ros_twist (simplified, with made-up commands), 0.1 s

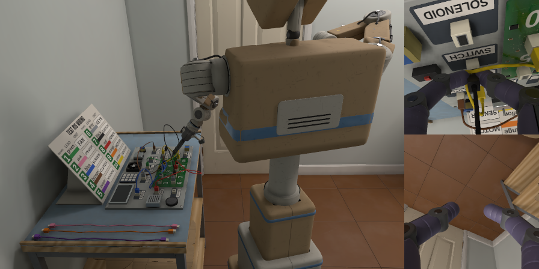R 322 -256 231, 17 4 -98, -26 97 0, 26, tips 0 -21 146, 0 21 147. L 479 327 34, 15 56 -81, -92 39 9, 5, tips 0 12 145, 0 -9 143. Base. Camera -842 430 772, 88 -16 -45, -20 -98 -5

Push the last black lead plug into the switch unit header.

right_twist: {linear: {x: 0.000, y: 0.000, z: 0.000}, angular: {x: 0.00, y: 0.00, z: 0.00}}
right_gripper: {position: 0.026}
right_thumb: {thumb_x: 0.000, thumb_y: 0.000, thumb_z: 0.000}
right_index: {index_x: 0.000, index_y: 0.000, index_z: 0.000}
left_twist: {linear: {x: -0.001, y: -0.003, z: 0.017}, angular: {x: 0.00, y: 0.00, z: 0.00}}
left_gripper: {position: 0.000}
left_thumb: {thumb_x: 0.000, thumb_y: 0.000, thumb_z: 0.000}
left_index: {index_x: 0.000, index_y: 0.000, index_z: 0.000}
cmd_vel: {linear: {x: 0.000, y: 0.000}, angular: {z: 0.00}}
